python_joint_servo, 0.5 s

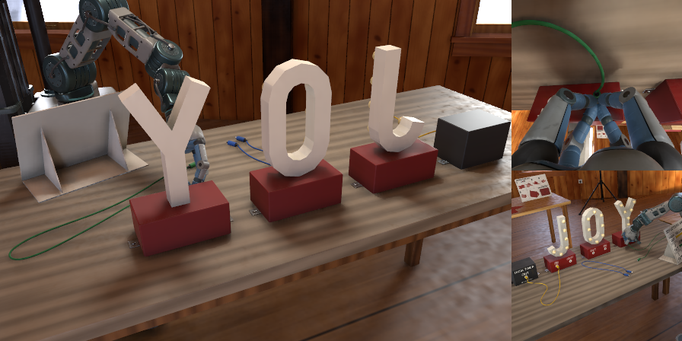R joints 80 -38 39 90 27 15 -20, 406 -646 61, 7 -65 -75, 77 -44 46, 3, tips 0 -13 155, 17 0 156, 0 8 156, -7 0 156. Torso joints 535. Base. Camera 414 -1599 599, 13 87 -47, 99 -17 -3
arm.servo_j([1.399, -0.669, 0.686, 1.576, 0.471, 0.270, -0.343])
arm.gripper.move(0.003)
arm.move_thumb(0.000, -0.013, 0.155)
arm.move_index(0.017, 0.000, 0.156)
arm.move_middle(0.000, 0.008, 0.156)
arm.move_ring(-0.007, 0.000, 0.156)
torso.move(0.535)
base.move(0.000, 0.000, 0.000)

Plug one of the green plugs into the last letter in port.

arm.servo_j([1.398, -0.656, 0.694, 1.555, 0.464, 0.277, -0.353])
arm.gripper.move(0.022)
arm.move_thumb(0.000, -0.021, 0.159)
arm.move_index(0.020, 0.000, 0.158)
arm.move_middle(0.000, 0.020, 0.158)
arm.move_ring(-0.020, 0.000, 0.158)
base.move(0.000, 0.000, 0.001)
